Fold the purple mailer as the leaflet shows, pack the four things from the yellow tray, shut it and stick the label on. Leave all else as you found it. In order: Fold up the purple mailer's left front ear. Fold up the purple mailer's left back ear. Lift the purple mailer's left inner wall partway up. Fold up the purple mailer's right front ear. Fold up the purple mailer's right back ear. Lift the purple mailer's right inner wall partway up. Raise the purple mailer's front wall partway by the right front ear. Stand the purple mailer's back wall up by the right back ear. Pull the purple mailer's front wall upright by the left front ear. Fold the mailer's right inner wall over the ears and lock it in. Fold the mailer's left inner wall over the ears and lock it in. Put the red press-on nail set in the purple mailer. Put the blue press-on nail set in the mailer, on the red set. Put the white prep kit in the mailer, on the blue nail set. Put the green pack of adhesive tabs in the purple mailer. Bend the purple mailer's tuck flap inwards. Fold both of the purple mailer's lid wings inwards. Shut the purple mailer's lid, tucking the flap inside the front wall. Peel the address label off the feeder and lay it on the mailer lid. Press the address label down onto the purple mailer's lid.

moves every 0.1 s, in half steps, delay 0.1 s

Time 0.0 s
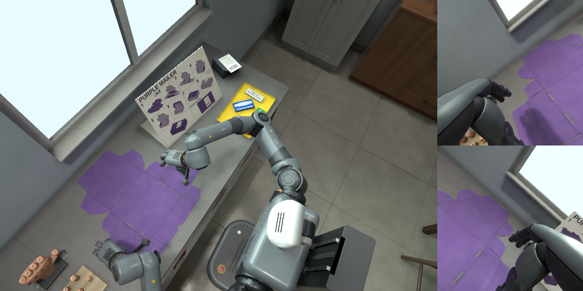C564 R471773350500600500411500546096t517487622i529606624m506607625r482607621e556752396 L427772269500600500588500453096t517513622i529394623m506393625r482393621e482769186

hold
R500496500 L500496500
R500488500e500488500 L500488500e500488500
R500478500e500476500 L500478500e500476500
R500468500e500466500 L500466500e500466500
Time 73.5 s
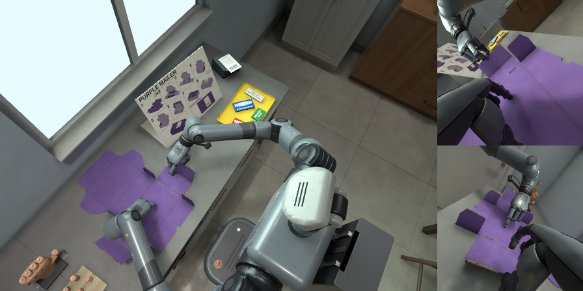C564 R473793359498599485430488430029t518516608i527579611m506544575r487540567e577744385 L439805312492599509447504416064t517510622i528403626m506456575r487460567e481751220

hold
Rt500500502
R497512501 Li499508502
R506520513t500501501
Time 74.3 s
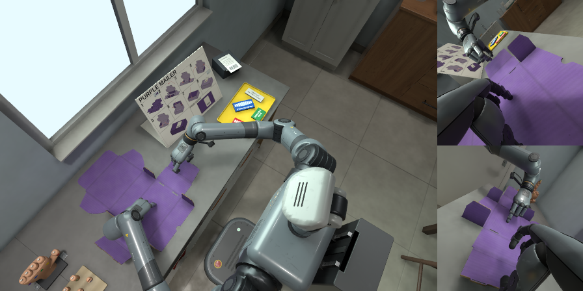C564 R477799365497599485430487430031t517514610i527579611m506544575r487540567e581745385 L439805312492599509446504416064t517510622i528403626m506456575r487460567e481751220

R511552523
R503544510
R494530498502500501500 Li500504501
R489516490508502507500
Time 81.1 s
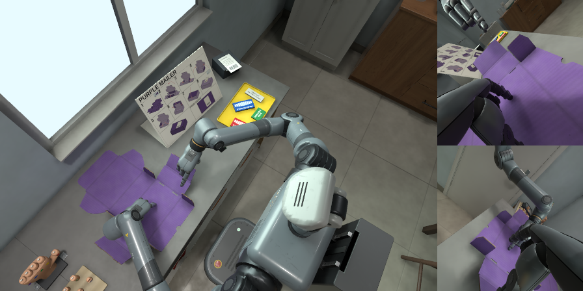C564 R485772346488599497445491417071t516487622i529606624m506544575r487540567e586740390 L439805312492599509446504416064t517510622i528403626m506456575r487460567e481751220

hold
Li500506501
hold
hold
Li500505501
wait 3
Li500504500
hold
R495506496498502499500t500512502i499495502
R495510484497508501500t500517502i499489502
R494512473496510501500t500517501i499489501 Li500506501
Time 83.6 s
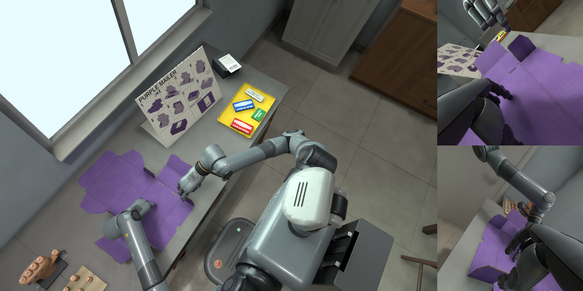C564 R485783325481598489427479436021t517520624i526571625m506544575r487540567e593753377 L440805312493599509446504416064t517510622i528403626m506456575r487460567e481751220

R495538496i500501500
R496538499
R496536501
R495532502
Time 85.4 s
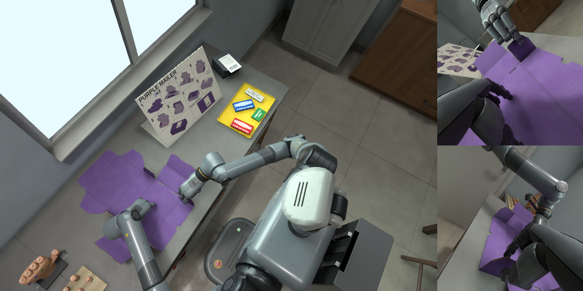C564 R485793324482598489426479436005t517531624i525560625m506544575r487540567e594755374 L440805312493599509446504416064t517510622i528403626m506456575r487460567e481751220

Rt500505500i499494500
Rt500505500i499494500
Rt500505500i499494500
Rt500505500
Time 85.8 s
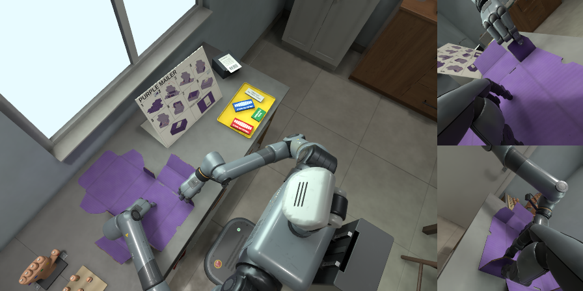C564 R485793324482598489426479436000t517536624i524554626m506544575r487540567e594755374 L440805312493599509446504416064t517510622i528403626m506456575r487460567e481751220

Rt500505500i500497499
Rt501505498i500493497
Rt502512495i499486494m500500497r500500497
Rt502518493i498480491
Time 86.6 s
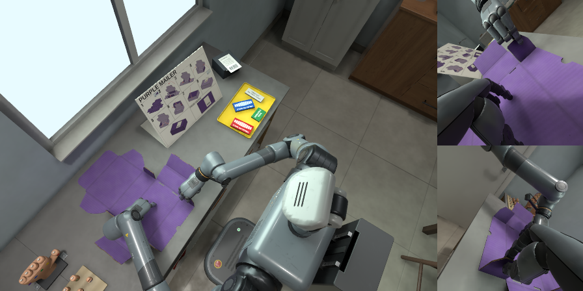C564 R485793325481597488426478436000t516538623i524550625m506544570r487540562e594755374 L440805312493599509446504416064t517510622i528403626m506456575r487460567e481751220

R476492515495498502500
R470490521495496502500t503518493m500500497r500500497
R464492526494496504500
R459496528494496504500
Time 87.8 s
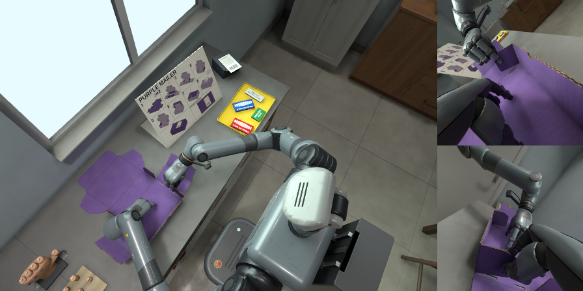C564 R467795337483593469431466436000t518538624i524551625m506545563r486543556e577751379 L440805312492599510447504416064t517510622i528403626m506456575r487460567e481751220

R486522510
R494514504
R505500498505500504500
R514492490510502508500
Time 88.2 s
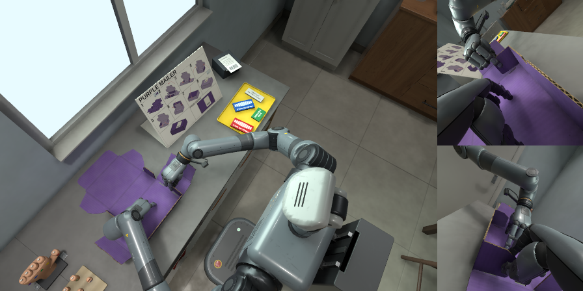C564 R467796337484594469431467436000t518538624i524551625m506545563r486543556e576750379 L440805312492599509447504416064t517510622i528403626m506456575r487460567e481751220

R520486484513504511500
R524484481514504509500
R522488480509502503500
R515494486504502499500
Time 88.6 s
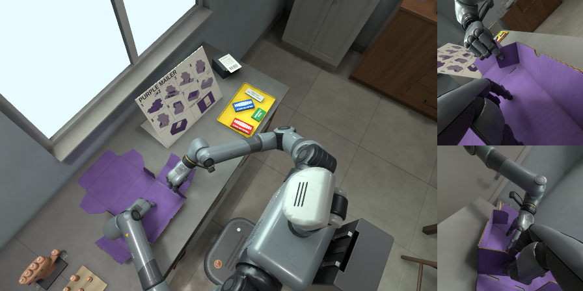C564 R472792333478595479431469435000t516539623i524551625m506545563r486543556e584751380 L440805312493599509447504416064t517510622i528403626m506456575r487460567e481751220

R506498494
hold
hold
hold
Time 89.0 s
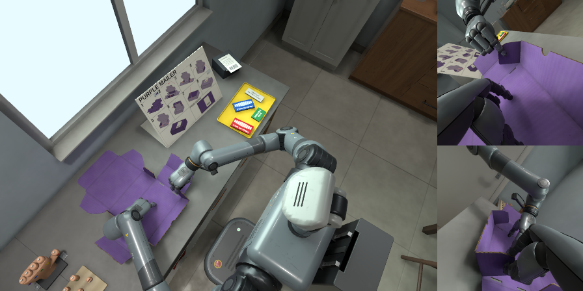C564 R473791332478595479430470435000t515539623i524552625m506545563r486543556e585751380 L440805312493599509446504416064t517510622i528403626m506456575r487460567e481751220

Rt503513495i499485493
Rt501505499i500494498
Rt500499500i500501500
Ri500501500
Rt500498500i500501500
Rt500498500i500502500
R495504502500500500500t500495500i500506500m500500501r500499501
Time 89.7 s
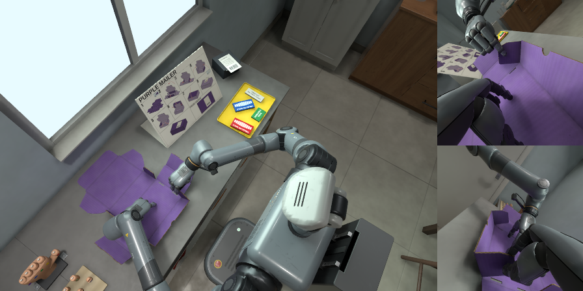C564 R473791332478595479431470435000t515537623i524554626m506545563r486543556e585751380 L440805312493599509446504416064t517510622i528403626m506456575r487460567e481751220

Rt501489500i501512499m500499505r500499505
R496504501t501484500i501516499m500500506r500497506
Rt501485501i501515500m500500506r500498507
Rt501491500m500500506r500499505
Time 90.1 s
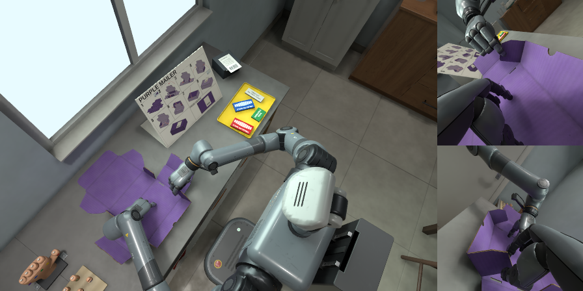C564 R473791332477595479431469435014t516525623i525567625m506544568r487541561e585751380 L440805312493599509446504416064t517510622i528403626m506456575r487460567e481751220

Rm500499505r500500504
Rm500499504r500500503
Rm500500502
hold
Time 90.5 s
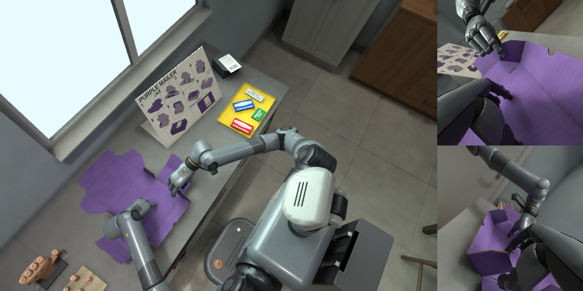C564 R473791332477595479431469435023t517519623i526573625m506544575r487540567e585751380 L440805312493599509446504416064t517510622i528403626m506456575r487460567e481751220

hold
R495502502
R495500502
R495494502
R487454506501502498500
R477412513504502499500
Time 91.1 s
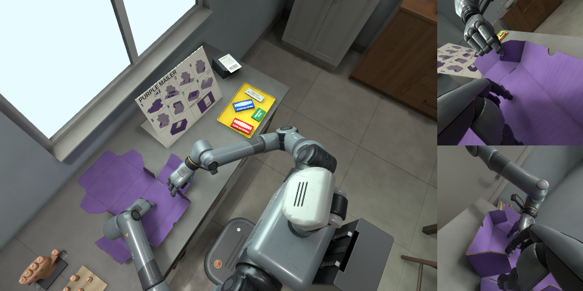C564 R473787333478595480430470435023t517519623i526573625m506544575r487540567e585750381 L440805312493599509446504416064t517510622i528403626m506456575r487460567e481751220

R443424536511508498500
R411464556518514496500
R390490568521516494500
R390500568520516496500
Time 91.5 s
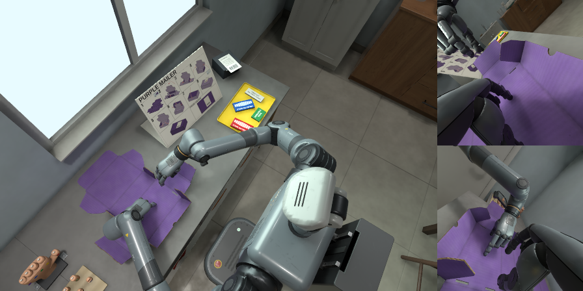C564 R457776343479597493424479438023t517519623i526573625m506544575r487540567e569745383 L440805312493599509446504416064t517510622i528403626m506456575r487460567e481751220

R409502558518514498500
R433504543515512499500
R460504524509506499500
hold
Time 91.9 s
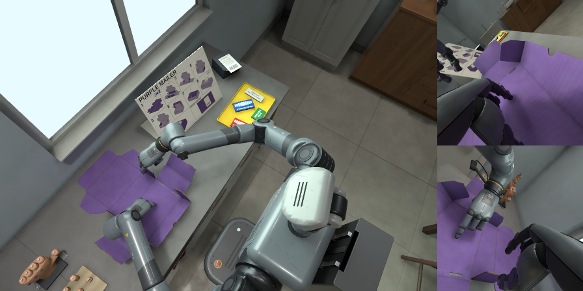C564 R442775353480598505419487443023t517519623i526573625m506544575r487540567e557740381 L440805312493599509446504416064t517510622i528403626m506456575r487460567e481751220

hold
hold
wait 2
R495506502
hold
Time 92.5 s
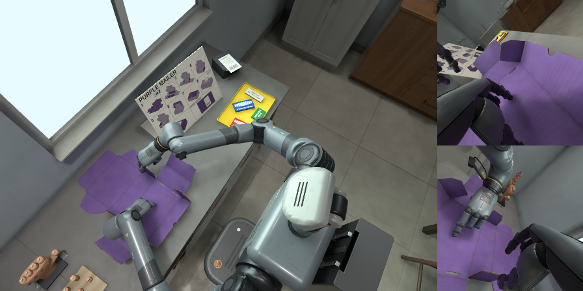C564 R442776353480598505419486443023t517519623i526573625m506544575r487540567e557741381 L440805312493599509446504416064t517510622i528403626m506456575r487460567e481751220

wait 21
Li499508501
hold
Lt500496500
hold
hold
Lt501495501
hold
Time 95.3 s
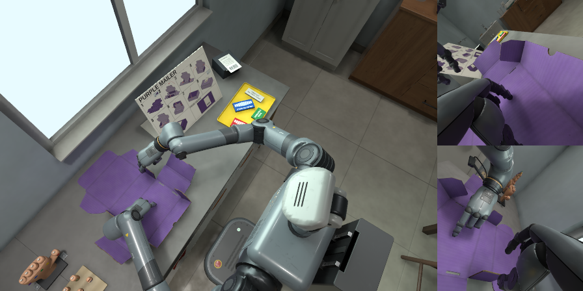C564 R442776353480598505419486443023t517519623i526573625m506544575r487540567e557741381 L439805312492599509447504416064t517510622i528403626m506456575r487460567e481751220

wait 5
Lt501496501
hold
hold
R493506502i500499500
R484512509t500502500i500497499
R474520514t500507499i499492498m500500499r500500499
R471524516500502500500t500501500i500498500m500500501r500500501
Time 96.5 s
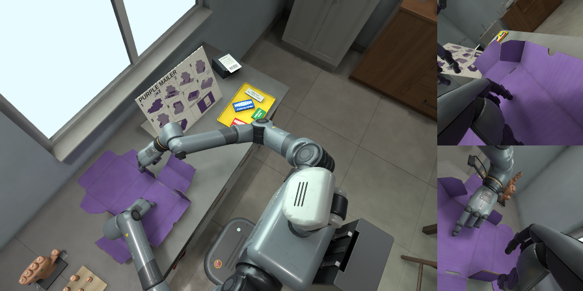C564 R441777354480598505419486443022t517519623i526571625m506544575r487540567e555740381 L440805312493599509447504416064t517510622i528403626m506456575r487460567e481751220

R471528516t500505500i499495500m500500499r500500499
R478532514t500498501i500504501m500500501r500500501
R484536509
R490538505
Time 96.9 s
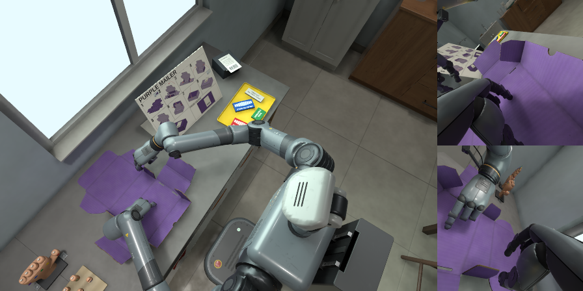C564 R436783357480598505419486443017t517522623i525569625m506544575r487540567e552740378 L440805312493599509446504416064t517510622i528403626m506456575r487460567e481751220

R493540502
R496542501
R497540501
R497532503
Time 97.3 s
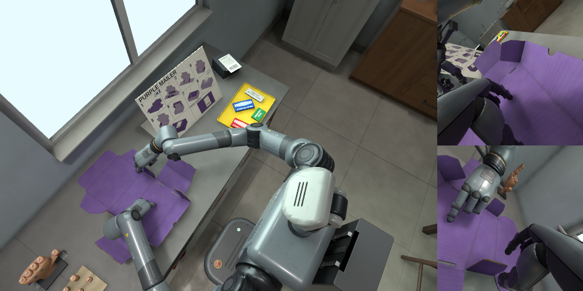C564 R436790357480598505419486443020t517521624i526572625m506544575r487540567e552742376 L440805312493599509447504416064t517510622i528403626m506456575r487460567e481751220

R495524502
hold
hold
R495504502
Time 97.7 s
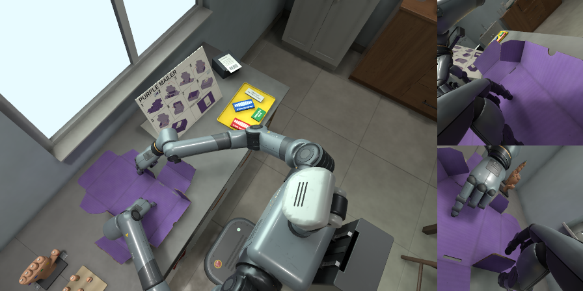C564 R436794357480598505419486443020t517521624i526572625m506544575r487540567e552743375 L440805312493599509446504416064t517510622i528403626m506456575r487460567e481751220

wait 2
Rt500506500i500496500
Ri500495500
Rt500506500
Rt500505500i500495500
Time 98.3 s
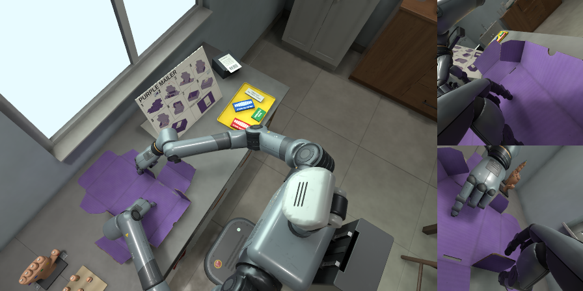C564 R436794357480598505419486443014t517526624i525568625m506544575r487540567e552743375 L440805312493599509446504416064t517510622i528403626m506456575r487460567e481751220

Rt500504500i500495500
Rt500505500i500495500
Rt500505500i500495500
Rt500505500i500495500
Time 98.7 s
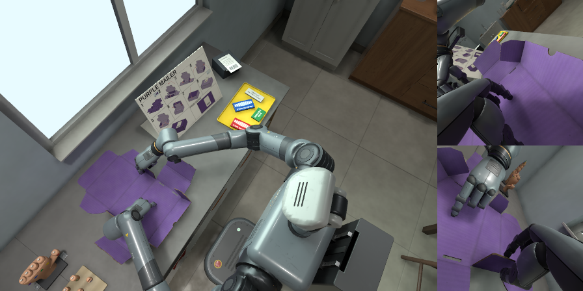C564 R436794357480598505419486443006t517531624i525562625m506544575r487540567e552743375 L440805312493599509446504416064t517510622i528403626m506456575r487460567e481751220

Rt500505500i500495500
Rt500505500i500495500
Rt500505500i500494500
Rt500505500i500494500
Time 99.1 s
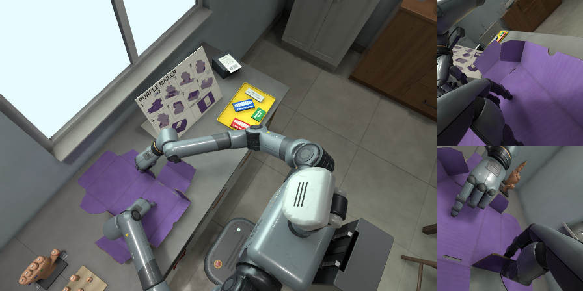C564 R436794357480598505419486443000t517537624i524557625m506544575r487540567e552743375 L440805312493599509446504416064t517510622i528403626m506456575r487460567e481751220

hold
Rt500507498i499493497m500500499r500500499
Rt501513495i499487494m500500497r500500497
Rt503519492i499483491
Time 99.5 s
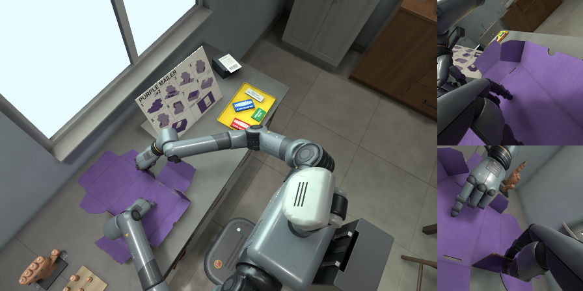C564 R436794357480598505419486443000t517539624i524553625m506544575r487540567e552743375 L440805312493599509446504416064t517510622i528403626m506456575r487460567e481751220

Rm500500497r500500497
Rt503518493i498482492m500500497r500500497
R498498499502500501500m500500497r500500497
R504492495m500500497r500500497
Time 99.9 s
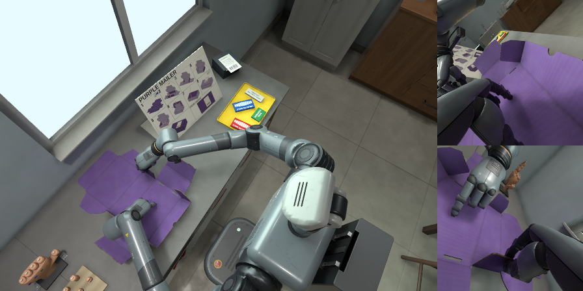C564 R436794357480598506419486443000t516541623i524553625m506544571r487540563e552743375 L440805312493599509446504416064t517510622i528403626m506456575r487460567e481751220

R510486489502502501500
R514484484501504503500m500500497r500500497
R520484477501506504500
R525486470501506504500
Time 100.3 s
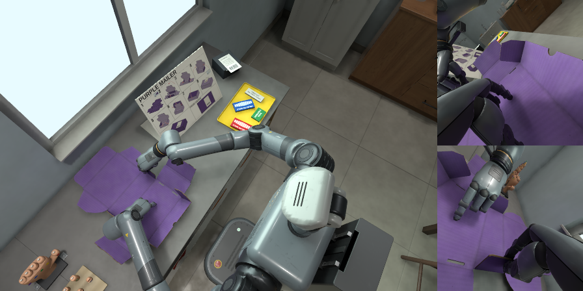C564 R439791354478597508418486445000t515541623i524552625m506544567r487540560e557746376 L440805312493599509446504416064t517510622i528403626m506456575r487460567e481751220

R529490465501506503500t505517493m500500497r500501498
R531496464501506503500
R533502465501506504500
R532508467501504504500t507516494i499481491m500501499r500501499
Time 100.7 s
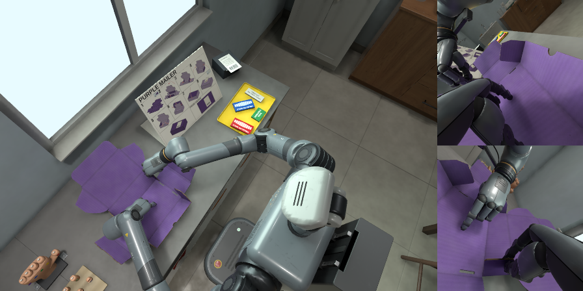C564 R446789348475596510415483449000t514542623i524553625m506544564r487541557e565751374 L440805312493599509446504416064t517510622i528403626m506456575r487460567e481751220

R530512468501502503500
R527518471
R523520476
R522522480
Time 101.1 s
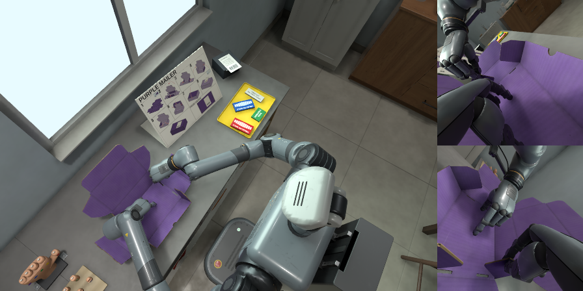C564 R452791343472595512415481451000t514542623i524553625m506545564r487542557e571755372 L440805312493599509446504416064t517511622i528403626m506456575r487460567e481751220

R516522484 L500536494
R509518486 L500534494
R505514491
hold
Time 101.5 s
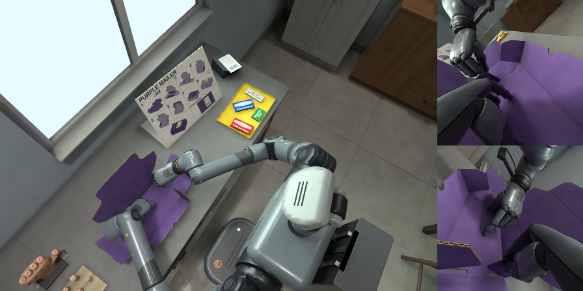C564 R455794341472595512415481451000t514542623i524553625m506545564r487542557e574756371 L440805312493599509446504416064t517510622i528403626m506456575r487460567e481751220

Rt508516494i498480490r500501500
hold
hold
hold
R500514494
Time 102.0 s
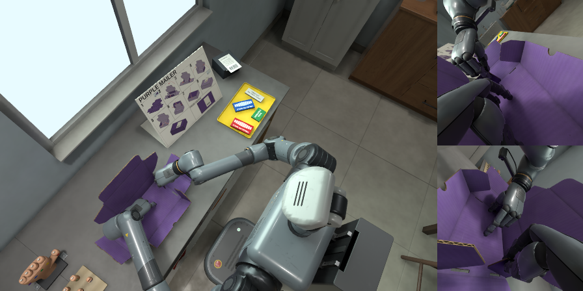C564 R455794341472595512415481451000t514542623i524553625m506545564r486543557e574757371 L440805312493599509446504416064t517510622i528403626m506456575r487460567e481751220

R500520494t509516494
R499524496 Lt500496501
R496524499
R496524501
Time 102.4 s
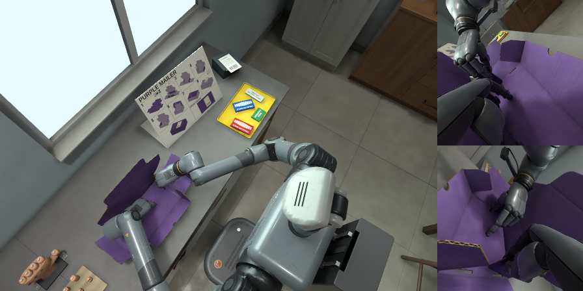C564 R456796340472595511415481451000t516542623i524553625m506545564r486543557e574757370 L440805312492599510447504416064t517510622i528403626m506456575r487460567e481751220

R497526501
R499530504
R499532504 L499536496
R499532504
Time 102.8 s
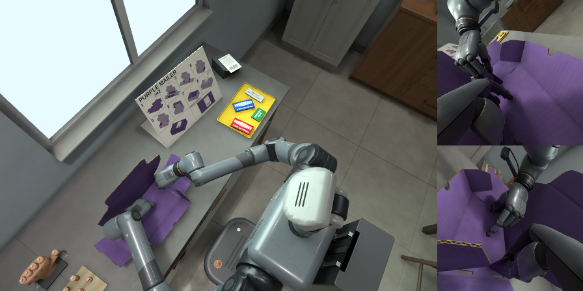C564 R456796339471595511415480451000t516542623i524553625m506545564r486543557e574757370 L440805312492599510447504415064t516511622i528403626m506456575r487460567e481751220

R497534503t503516494i498481491
Lt501496501
Lt502496501
R498532506
hold
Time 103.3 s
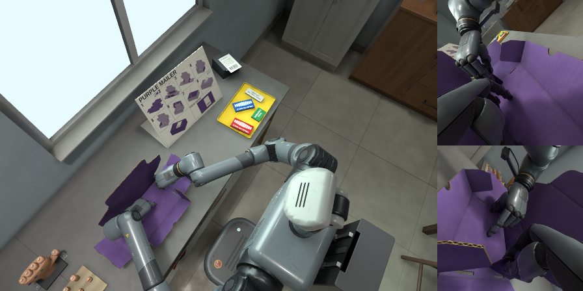C564 R456797339471595511415480451000t514542622i524553625m506545564r486543557e574757370 L440805312492599510447504416064t517511622i528403626m506456575r487460567e481751220

R498532506
R498534506
hold
R498536506
hold
hold
Lt502496501
hold
R498536506
hold
Lt503496501
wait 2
R498536506 L500528494
L500520494
